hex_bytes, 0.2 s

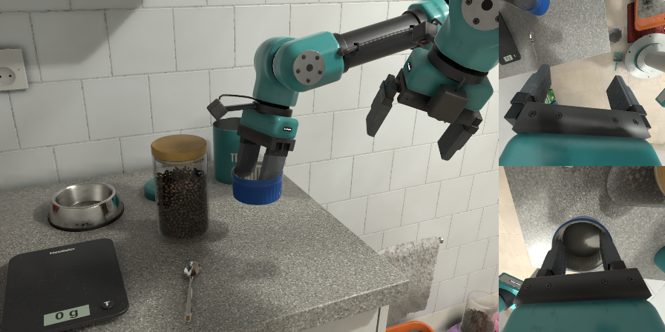R 14 321 749, -22 96 -17, -60 1 80, 55. L 213 198 587, -27 90 34, 95 30 -5, 94. Camera 1374, 0 38 92, 100 0 0

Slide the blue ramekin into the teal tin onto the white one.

7D693062E7C78108BD4CE800800800800800800000
